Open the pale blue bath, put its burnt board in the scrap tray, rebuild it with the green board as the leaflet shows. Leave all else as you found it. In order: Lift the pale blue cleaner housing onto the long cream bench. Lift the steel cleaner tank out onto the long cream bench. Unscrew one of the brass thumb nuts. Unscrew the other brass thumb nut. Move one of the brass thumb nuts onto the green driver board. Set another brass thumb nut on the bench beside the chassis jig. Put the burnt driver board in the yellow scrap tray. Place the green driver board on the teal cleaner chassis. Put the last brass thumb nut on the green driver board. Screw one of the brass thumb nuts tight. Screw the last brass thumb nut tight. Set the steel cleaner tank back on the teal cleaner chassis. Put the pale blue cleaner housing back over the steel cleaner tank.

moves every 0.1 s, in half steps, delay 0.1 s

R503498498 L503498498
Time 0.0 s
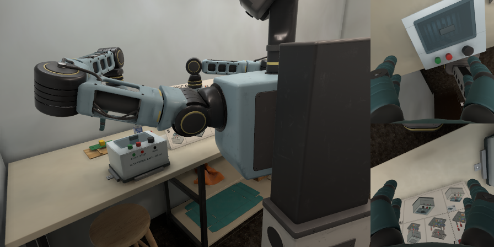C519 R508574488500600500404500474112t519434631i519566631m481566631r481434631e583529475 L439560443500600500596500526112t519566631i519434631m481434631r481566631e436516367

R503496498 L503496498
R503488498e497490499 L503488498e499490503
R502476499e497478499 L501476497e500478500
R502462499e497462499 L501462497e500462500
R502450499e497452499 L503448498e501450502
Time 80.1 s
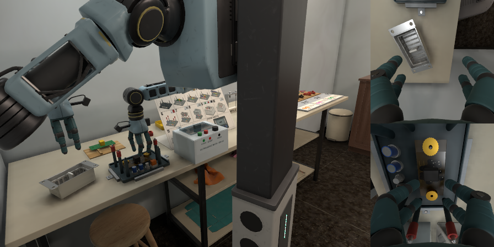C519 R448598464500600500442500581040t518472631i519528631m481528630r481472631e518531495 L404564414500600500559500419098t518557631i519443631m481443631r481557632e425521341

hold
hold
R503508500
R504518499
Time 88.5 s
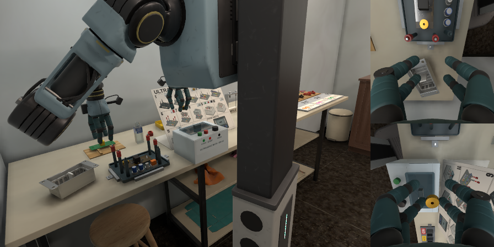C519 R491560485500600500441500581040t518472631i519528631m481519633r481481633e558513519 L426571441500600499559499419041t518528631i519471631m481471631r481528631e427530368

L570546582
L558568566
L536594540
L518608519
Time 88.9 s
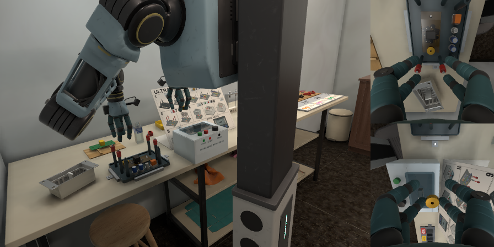C519 R491560485500600500441500581040t518472631i519528631m481519633r481481633e558513519 L436577453500600499559499419041t518528631i519471631m481471631r481528631e431533378

L507608504
L501594499503502500500
L500564494
hold
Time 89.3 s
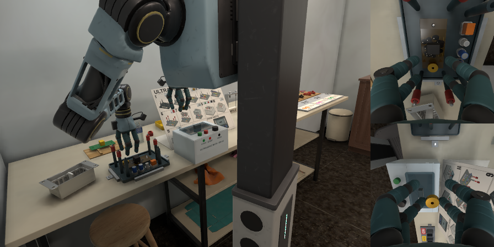C519 R491560485500600500441500581040t518472631i519528631m481519633r481481633e558513519 L438594456500600499559499419041t518528631i519471631m481472631r481529631e436537380

hold
hold
L500500497
hold
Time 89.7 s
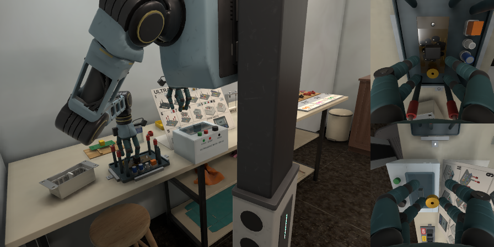C519 R491560485500600500441500581040t518472631i519528631m481519633r481481633e558513519 L438598456500600500558500419041t518528631i519471631m481472631r481529631e437537380

L501504499
L500514497
L500522497
L500526494500498500500
L500524494
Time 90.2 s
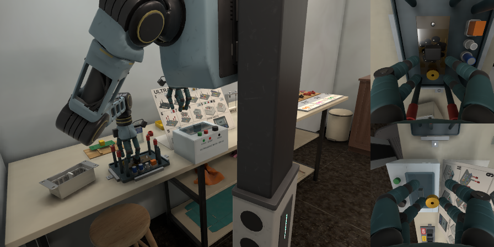C519 R491560485500600500441500581040t518472631i519528631m481519633r481481633e558513519 L438600456500600500558500419041t518528631i519471631m481472631r481529631e437538380

hold
hold
hold
hold
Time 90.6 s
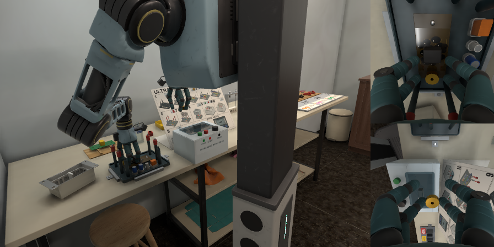C519 R491560485500600500441500581040t518472631i519528631m481519633r481481633e558513519 L438603456500600500559500419041t518528631i519471631m481472631r481529631e438538380

Lm500506500r500495500
Lm500503501r500497501
Lm500503501r500497501
Lm500503501r500497501
Lm500503501r500497501
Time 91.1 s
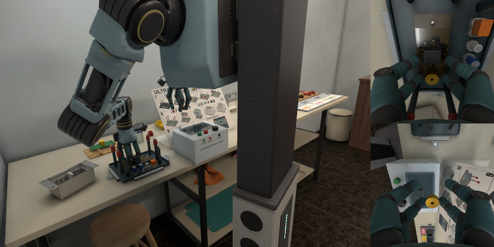C519 R491560485500600500441500581040t518472631i519528631m481519633r481481633e558513519 L438603455500600500559500419041t518528631i519471631m481475632r481525632e438538380

Lm500503501r500497501
Lm500504500r500497501
Lm500505500r500496500
Lm500505500r500495500
Lm500505500r500495500
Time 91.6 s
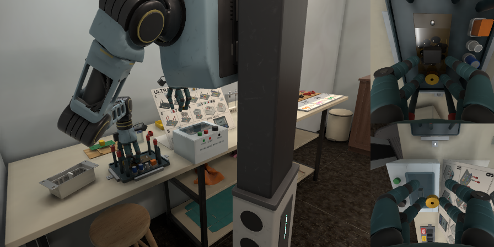C519 R491560485500600500441500581040t518472631i519528631m481519633r481481633e558513519 L438603455500600500559500419041t518528631i519471631m481479633r481522633e438538380

Lm500505499r500495499
Lm500506499r500494499
hold
hold
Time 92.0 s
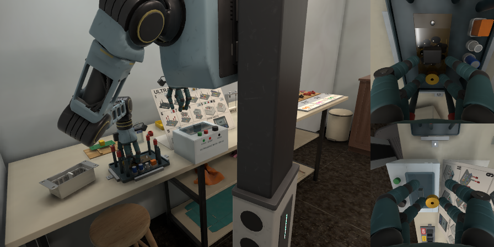C519 R491560485500600500441500581040t518472631i519528631m481519633r481481633e558513519 L438603456500600500559500419041t518528631i519471631m481481633r481519633e438538380

L500496497
L500494497
L500490497
L501490499
L501492499
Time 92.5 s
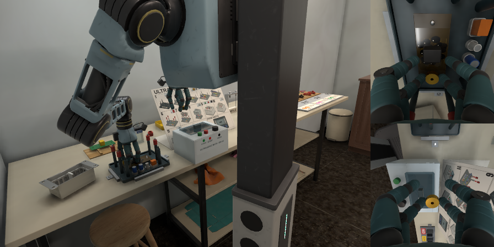C519 R491560485500600500441500581040t518472631i519528631m481519633r481481633e558513519 L438602455500600500559500419041t518528631i519471631m481481633r481519633e438538379

L500494500
hold
hold
hold
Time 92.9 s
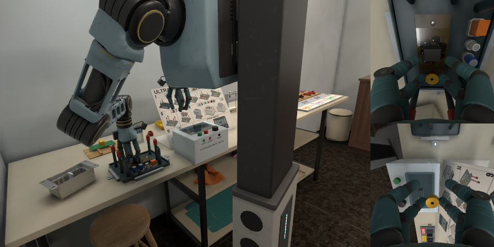C519 R491560485500600500441500581040t518472631i519528631m481519633r481481633e558513519 L438601456500600500559500419041t518528631i519471631m481481633r481519633e438538380

L500478497
L500456497
L500426497
L502406496e475480499
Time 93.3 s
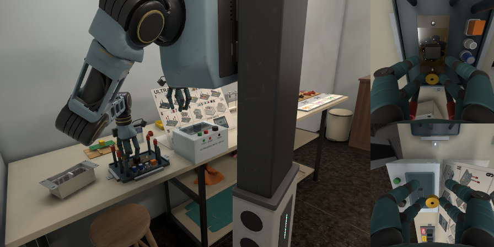C519 R491560485500600500441500581040t518472631i519528631m481519633r481481633e558513519 L438596456500600500559500419041t518528631i519471631m481481633r481519633e437537379

L503392497
L501394499
L500424497
L500458497
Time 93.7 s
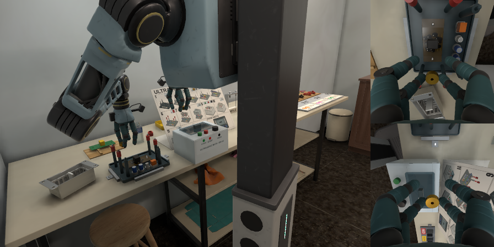C519 R491560485500600500441500581040t518472631i519528631m481519633r481481633e558513519 L438581456500600501559500419041t518528631i519471631m481481633r481519633e433535379

hold
L501494499
hold
hold
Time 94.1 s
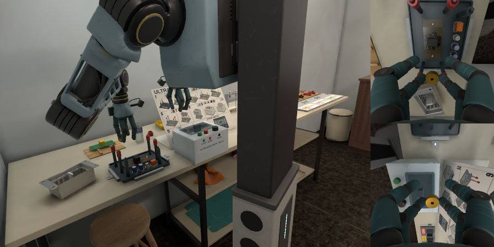C519 R491560485500600500441500581040t518472631i519528631m481519633r481481633e558513519 L438578456500600500559500419041t518528631i519471631m481481633r481519633e432534380

L495498472
L486498442
L477498409
L472496386
L469496375
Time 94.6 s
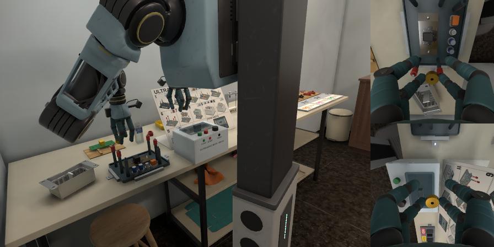C519 R491560485500600500441500581040t518472631i519528631m481519633r481481633e558513519 L436578449500600500559500419041t518528631i519471631m481481633r481519633e431534373

L468498370
L468510373
L470526382
L480560412
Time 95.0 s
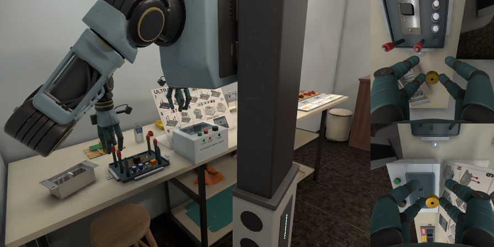C519 R491560485500600500441500581040t518472631i519528631m481519633r481481633e558513519 L431578429500600501559501419041t518528631i519471631m481481633r481519633e429531353

L487590446
L495612474
L499616490
L502600496
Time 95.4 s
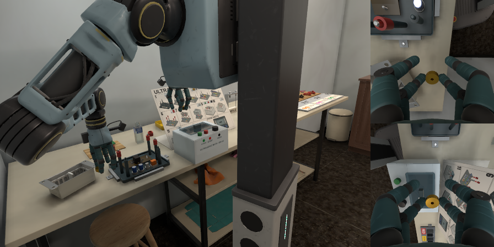C519 R491560485500600500441500581040t518472631i519528631m481519633r481481633e558513519 L427592418500600500559500419041t518528631i519471631m481481633r481519633e432530342

L503580497
L504560499
L501542499
L501524499
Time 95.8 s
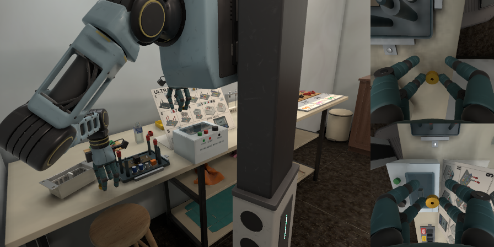C519 R491560485500600500441500581040t518472631i519528631m481519633r481481633e558513519 L428606417500600500559499419041t518528631i519471631m481481633r481519633e435533344

hold
hold
hold
hold
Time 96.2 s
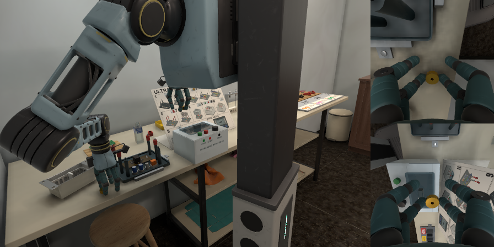C519 R491560485500600500441500581040t518472631i519528631m481519633r481481633e558513519 L428608417500600500559500419041t518528631i519471631m481481633r481519633e435533344

Lm500495500r500505500
hold
hold
Lm500496499r500504499
L501500499m500497499r500503499
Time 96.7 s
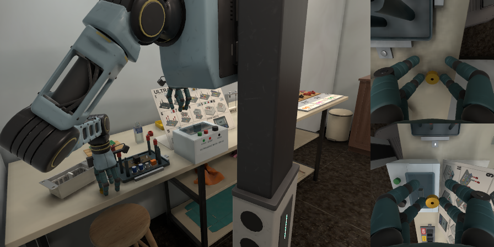C519 R491560485500600500441500581040t518472631i519528631m481519633r481481633e558513519 L428608417500600500559500419041t518528631i519471631m481477633r481523633e435533344

Lm500497499r500503499
Lm500497499r500503499
Lm500497499r500503499
hold
hold
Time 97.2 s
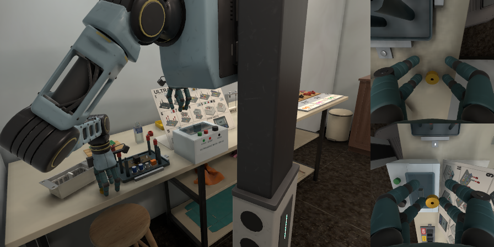C519 R491560485500600500441500581040t518472631i519528631m481519633r481481633e558513519 L428608417500600500559500419041t518528631i519471631m481473632r481527632e435533344

Lm500499499
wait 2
Lt500492500i500505500
hold
Lt500493500i500505500
Li500505500
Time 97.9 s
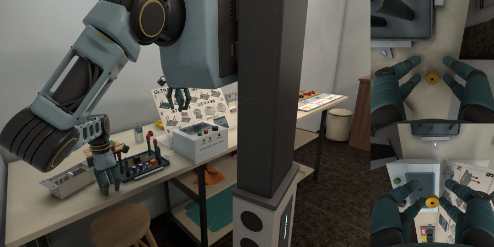C519 R491560485500600500441500581040t518472631i519528631m481519633r481481633e558513519 L428608417500600500559500419032t518523631i519474631m481472631r481528631e435533344

Li500505500
hold
hold
hold
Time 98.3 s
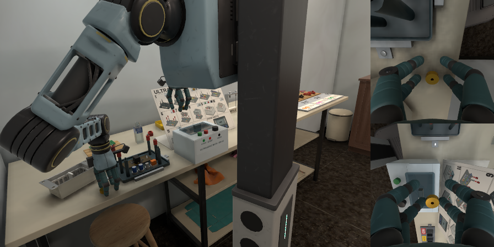C519 R491560485500600500441500581040t518472631i519528631m481519633r481481633e558513519 L428608417500600500559500419024t518520631i519480631m481472631r481528631e435533344

hold
L500470500
L500438500e480478491
L501400499
L503380500
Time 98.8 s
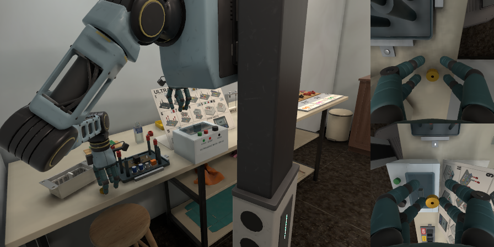C519 R491560485500600500441500581040t518472631i519528631m481519633r481481633e558513519 L428604417500600500559500419023t518520631i519480631m481472631r481528631e434532343

L506368503
L507368510500504500500
L515392527500528497500
L522422543500556494500
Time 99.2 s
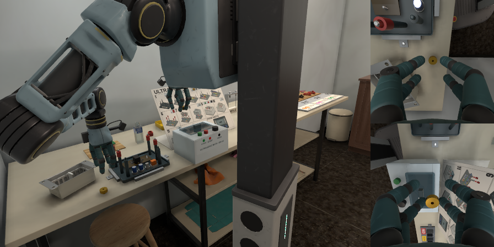C519 R491560485500600500441500581040t518472631i519528631m481519633r481481633e558513519 L428584418500600501559501419023t518520631i519480631m481472631r481528631e430527341

L531452562503582492500
L536472573502594490500
L539484582502600490500
L542488584500602489500
